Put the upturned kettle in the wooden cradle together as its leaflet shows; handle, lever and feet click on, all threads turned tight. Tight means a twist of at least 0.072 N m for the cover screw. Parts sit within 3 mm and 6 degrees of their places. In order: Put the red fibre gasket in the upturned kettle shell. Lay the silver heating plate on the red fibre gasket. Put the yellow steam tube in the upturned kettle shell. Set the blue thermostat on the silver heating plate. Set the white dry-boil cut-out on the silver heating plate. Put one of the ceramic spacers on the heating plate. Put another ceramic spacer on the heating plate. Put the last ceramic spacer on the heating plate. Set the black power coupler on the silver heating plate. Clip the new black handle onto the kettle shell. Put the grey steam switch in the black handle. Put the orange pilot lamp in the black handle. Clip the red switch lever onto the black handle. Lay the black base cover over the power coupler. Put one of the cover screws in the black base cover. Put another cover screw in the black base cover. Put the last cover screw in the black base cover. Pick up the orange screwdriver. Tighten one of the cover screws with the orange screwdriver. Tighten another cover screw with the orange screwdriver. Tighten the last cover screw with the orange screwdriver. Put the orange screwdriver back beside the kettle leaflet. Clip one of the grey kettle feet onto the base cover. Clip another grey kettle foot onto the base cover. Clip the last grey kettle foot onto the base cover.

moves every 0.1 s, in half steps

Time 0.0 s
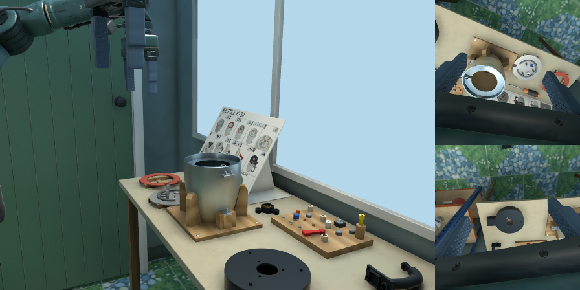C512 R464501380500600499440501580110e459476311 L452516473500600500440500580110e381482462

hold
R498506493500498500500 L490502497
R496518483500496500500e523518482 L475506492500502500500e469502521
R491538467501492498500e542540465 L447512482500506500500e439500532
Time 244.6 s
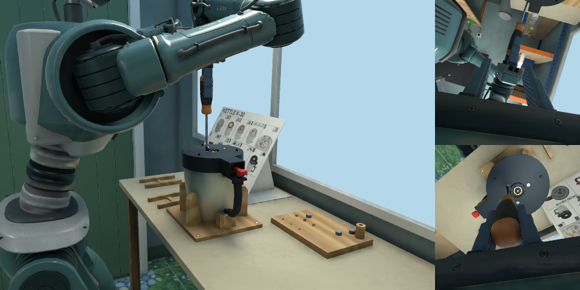C512 R493520484500600501494499600029e526478418 L474496524524546414595508531046e388486572

R501506498499596502500
R500500500500492500500
hold
hold
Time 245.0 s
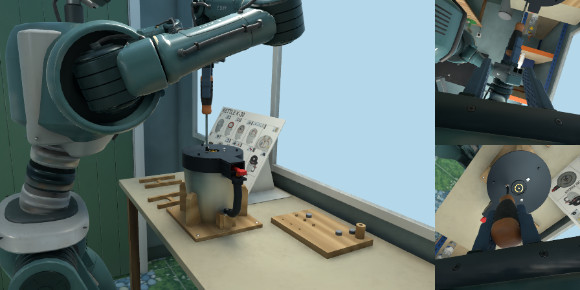C512 R493520484500600500509500600029e525478418 L475496524524546414595509531046e388486572

L500500500
hold
hold
R500494500
R500488500
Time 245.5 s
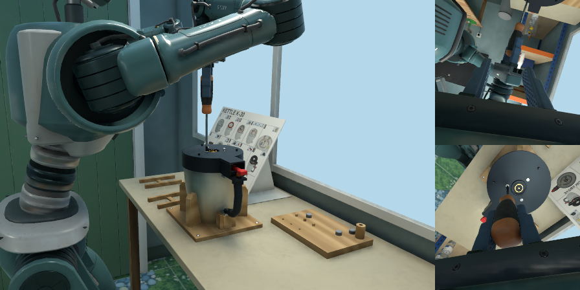C512 R493519484500600500509500600029e525478417 L475496524524546414595509531046e388486572

R500482500
R500482500
R500488500
hold
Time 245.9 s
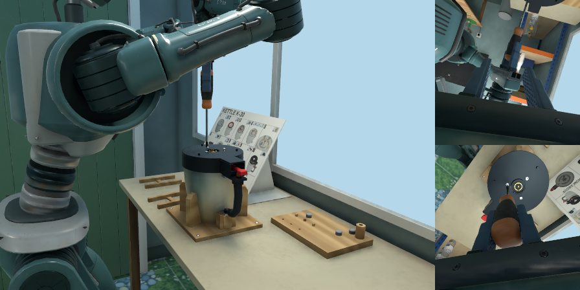C512 R493516484500600500509500600029e525476418 L475496524524546414595509531046e388486572

hold
R512500507500458500500e500502503
R522500514500418500500e497494503
R528500516498404499500e498502509
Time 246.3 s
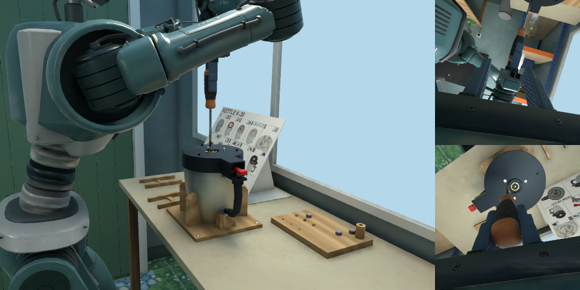C512 R496516486500600500471500596029e525476418 L475496524524546414595509531046e388486572

R526500516500402500500e497498503
R526502516500400500500e499502504
R527500515501402498500e500504506
R527502515501402498500e499500504
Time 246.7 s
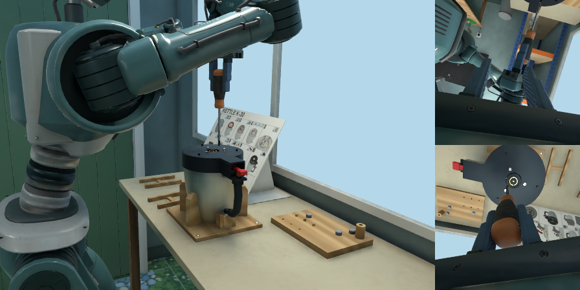C512 R502516490500600500414500551029e525477419 L475496524524546414595509531046e388486572

R522502514500402500500e499502504
R512502507500400500500e502512507
R503504503500408500500
R500502500501442498500
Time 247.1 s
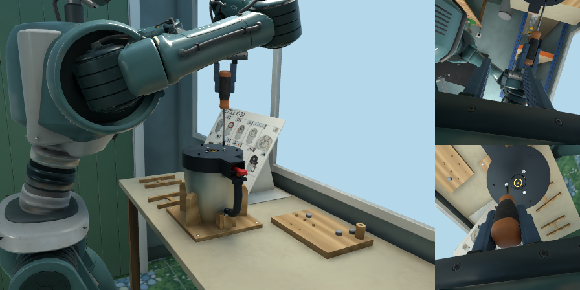C512 R504517491500600500401500486029e525479420 L475496524524546414595509531046e388486572

hold
R500500500500496500500
R500500500
hold
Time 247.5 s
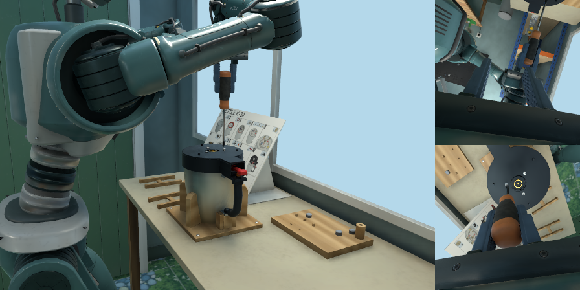C512 R504517491500600500402500482029e525480421 L475496524524546414595509531046e388486572

hold
R501502498
R504506498
R504510498
R501512498
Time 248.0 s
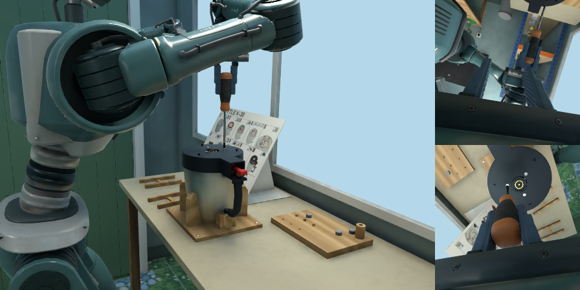C512 R505519491500600500402500482029e525480420 L475496524524546414595509531046e388486572

R500514500
R500518500500506500500
R502514501500538500500
R502510501499574502500
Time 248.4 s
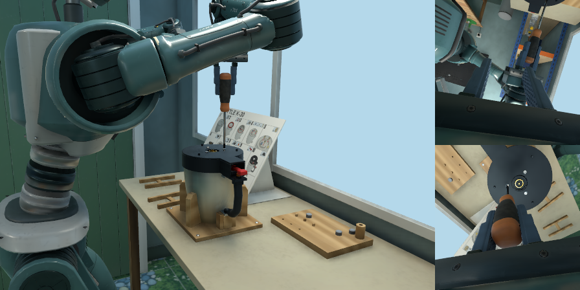C512 R504519491500600500400500501029e526480420 L474496524524546414595508531046e388486572

R502508501499592502500
R500506500500594500500
R500506500500594500500
R501504498500594500500
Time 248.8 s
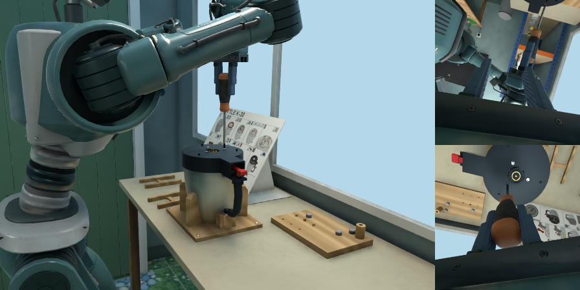C512 R504519491500600500423500564029e525477419 L474496524524546414595509531046e388486572

R501506498500594500500
R501506498500594500500
R500506500500594500500
R502506501497594500500
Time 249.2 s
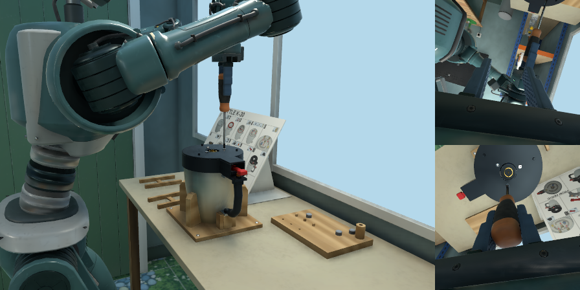C512 R504519490500600500482500598029e524474418 L474496524524546414595509531046e388486572

R502506501497594500500
R501506498500594500500
R500506497500594500500
R501506498500594500500
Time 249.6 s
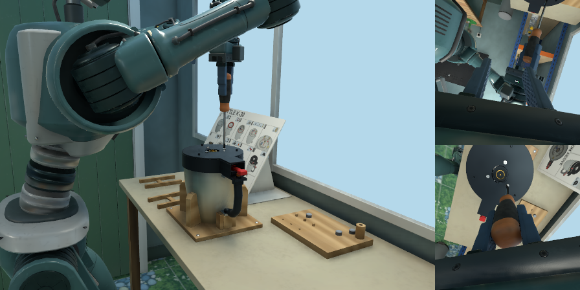C512 R505519490500600500549500587029e522471417 L474496524524546414595509531046e388486572

R500506500498594499500
R500506500498594499500
R501504498498594499500
R501506498500594500500
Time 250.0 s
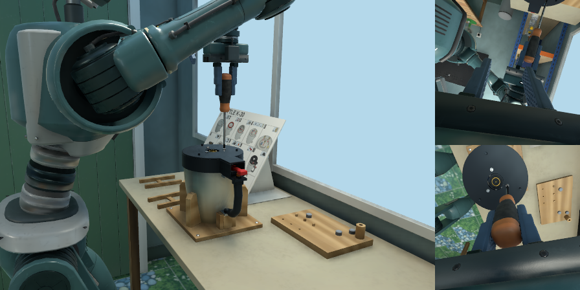C512 R505519490500600500593500536029e520467417 L474496524524546414595509531046e388486572

R501504498500594500500
R501506498497594500500
R500506500497594500500
R500506500498594499500
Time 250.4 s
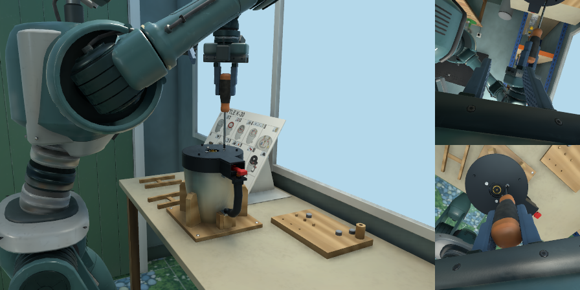C512 R505519490500600500595500468029e518463416 L474496524524546414595509531046e388486572

R501506498498594499500
R501506498500594500500
R501506498497594500500
R500506500497594500500
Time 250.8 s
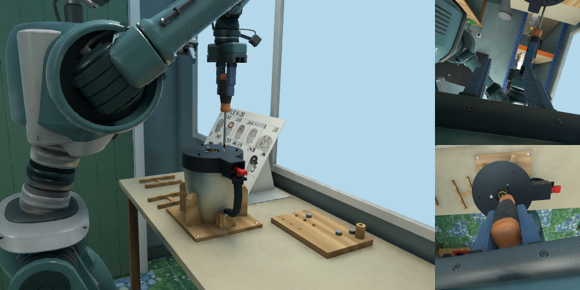C512 R505519490499600500553500415029e515458416 L474496524524546414595509531046e388486572

R500506500498594499500
R498506499498594499500
R501506498500594500500
R501506498499594502500
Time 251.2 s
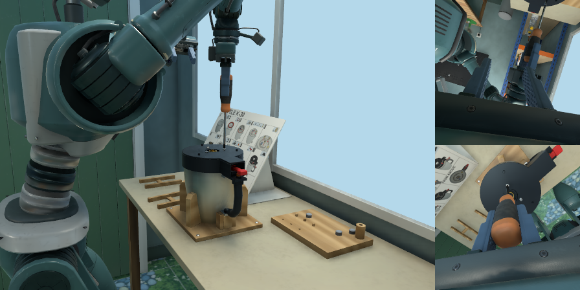C512 R505519490499600501486500401029e510453415 L474496524524546414595509531046e388486572

R500506500497594500500
R500508500497594500500
R500506500498594499500
R500506500500594500500
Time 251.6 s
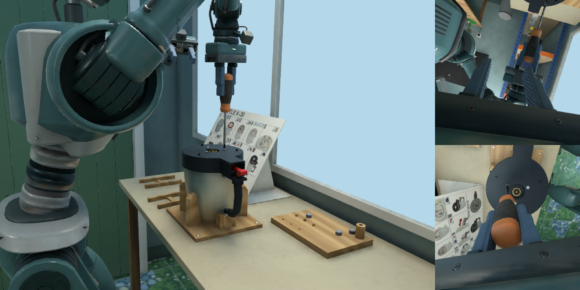C512 R505519490500600500426500433029e504448416 L474496524524546414595509531046e388486572

R501506498500594500500
R500506500499594502500
R500506500498582499500
R500506500498548499500
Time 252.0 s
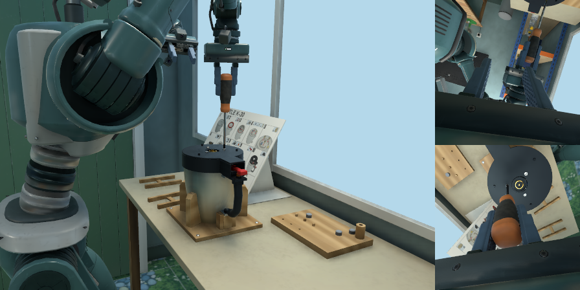C512 R505519490500600500401500488029e498443418 L474496524524546414595509531046e388486572

hold
hold
R501498498
R501492498499492502500
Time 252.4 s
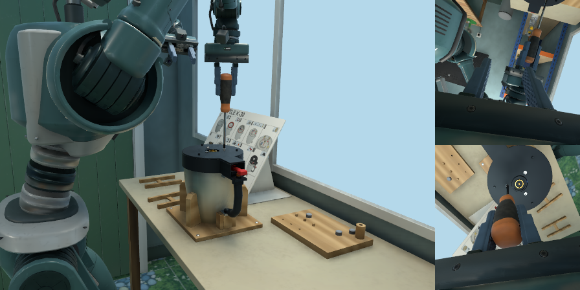C512 R505519490500600500400500490029e497443418 L475496524524546414595509531046e388486572

R501490498499452502500
R500494500500410500500
R500498500501392498500
R500500500500388500500
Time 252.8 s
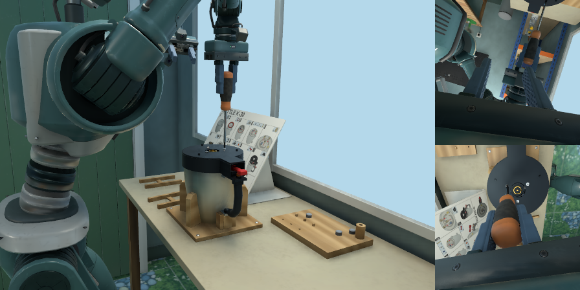C512 R505518490500600500427500432029e503447416 L475496524524546414595509531046e388486572

R499500502500386500500
R499500502502386501500
R500500500502386501500e528528498
R500500500500386500500
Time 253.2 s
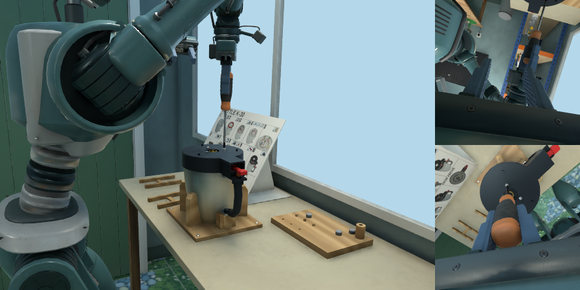C512 R505518490499600499503499400029e510453416 L475496524524546414595509531046e388486572

R500500500501386498500
R500500500502386501500
R500500500502386501500
R500500500500386500500e519526503
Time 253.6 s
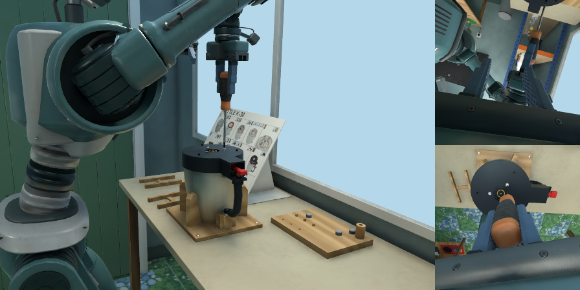C512 R505518490499600499577500436029e516461416 L475496524524546414595509531046e388486572

R498500499500386500500
R499500502500386500500
R500500500500386500500
R500500500502386501500e513524503
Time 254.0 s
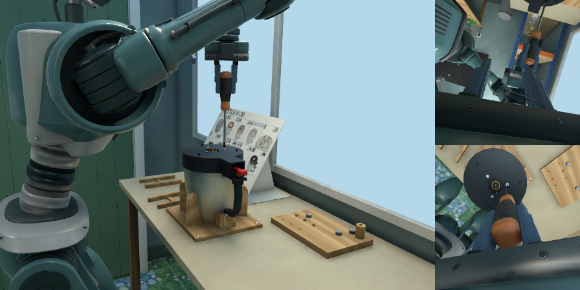C512 R505518490500600499599500516029e520467417 L475496524524546414595509531046e388486572

R500500500502386501500
R500500500500386500500
R500500500500386500500
R499500502500386500500
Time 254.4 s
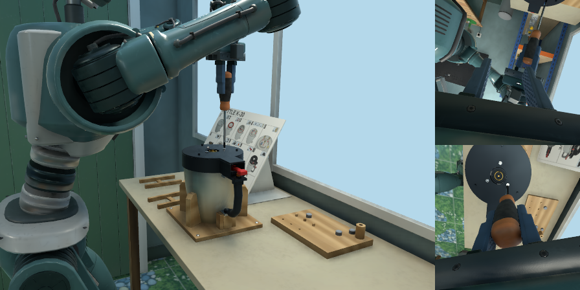C512 R505518490500600499553501584029e523472418 L475496524524546414595509531046e388486572

R499500502502386501500e509520505
R500500500502386501500
R500500500500386500500
R500500500500386500500
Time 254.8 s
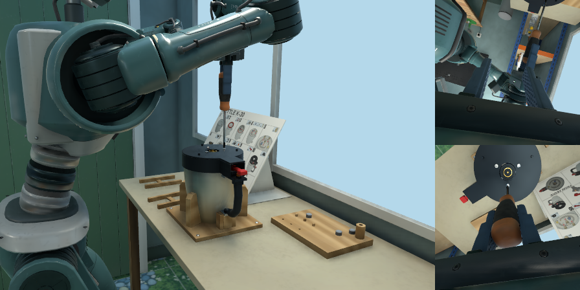C512 R505518490500600500472500596029e525477419 L475496524524546414595509531046e388486572

R500500500500386500500e502508501
R500500500500386500500e498494496
R498498499500388500500
R500500500502388501500
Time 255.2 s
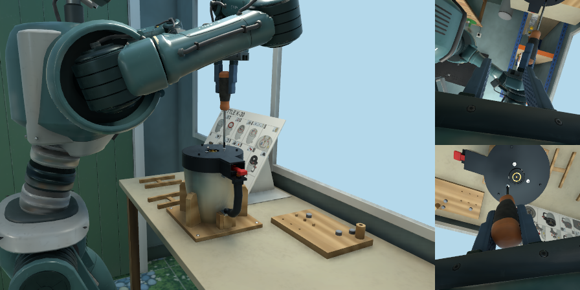C512 R504518490500600500410500543029e525479420 L474496524524546414595509531046e388486572

R500502500502386501500e506518502
R500500500500392500500
R500498500500432500500
R499500502500476500500
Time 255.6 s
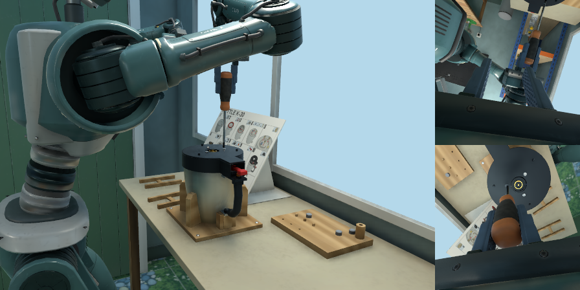C512 R505518490499600500402499483029e526482421 L475496524524546414595509531046e388486572

R500500500
hold
hold
R500504500
R502508501
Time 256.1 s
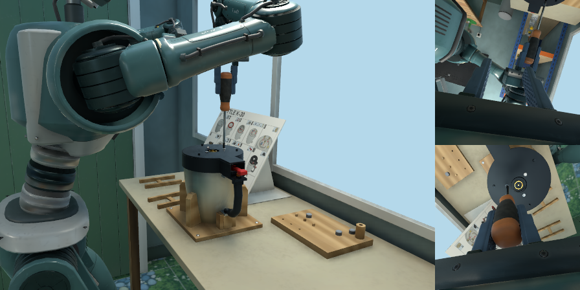C512 R504519491499600500402499482029e526482421 L475496524524546414595509531046e388486572

R502512501
R500514500500506500500
R500510500500538500500
R502508501500572500500
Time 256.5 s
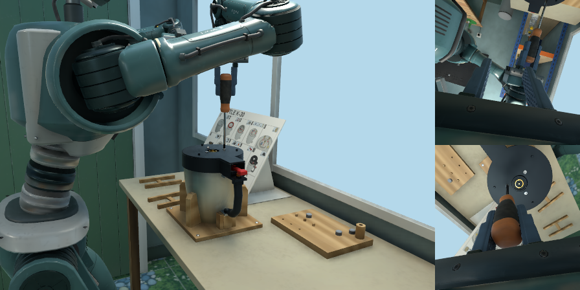C512 R505519491500600500400500501029e526482420 L474496524524546414595508531046e388486572

R502506501499590502500
R502506501499594502500
R500506500500594500500
R500506500500596500500
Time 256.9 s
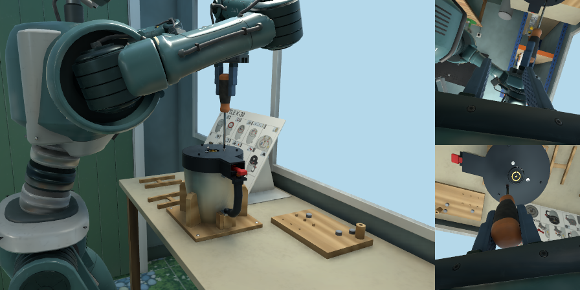C512 R505519491500600500423500564029e525480420 L474496524524546414595509531046e388486572

R501506498500594500500
R501506498500594500500
R500506500500594500500
R502506501497594500500
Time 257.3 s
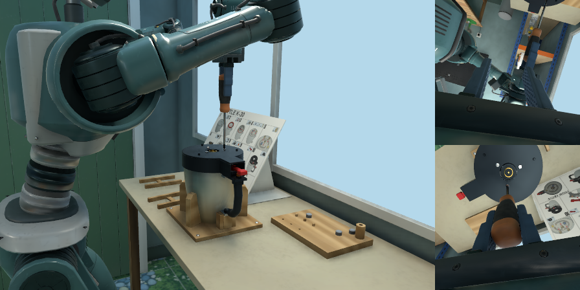C512 R505519490500600500482500598029e525477419 L474496524524546414595509531046e388486572

R502506501499594502500
R500506500500596500500
R500506500498594499500
R500506500498594499500
